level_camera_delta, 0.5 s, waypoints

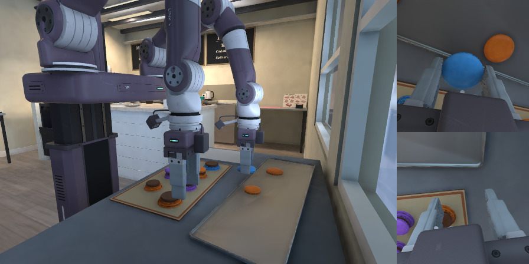R -26 193 416, 0 100 0, -37 0 -93, 60. L 151 226 621, 1 100 0, -36 0 -93, 55. Base. Camera 285, 0 18 98, 100 0 0

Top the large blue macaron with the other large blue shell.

R629524605500499499500 L430499597500501500499 B500500500
